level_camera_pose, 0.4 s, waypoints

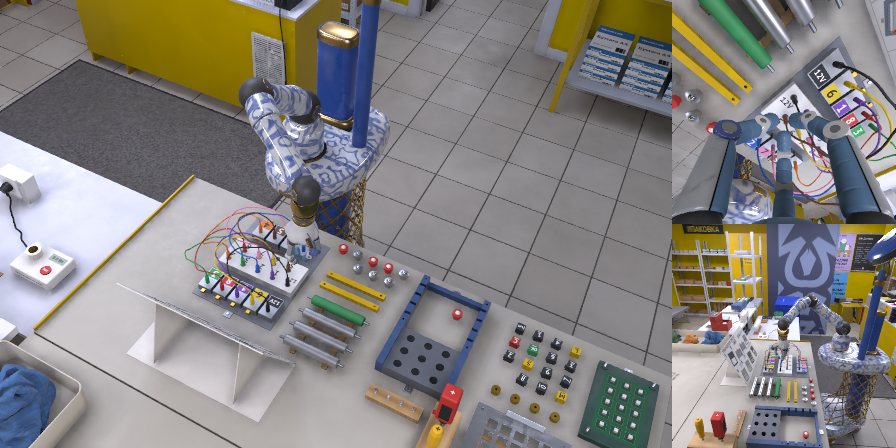R -45 1376 1179, -6 100 0, -99 -6 16, 15, tips 0 -16 146, 13 7 147, -13 8 146. Base. Camera 2382, 3 72 69, 100 -4 0
R489844545494600500401494516015t500500500i500500500m500500500 B500500500

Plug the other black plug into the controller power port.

R489818545494600500401494516015
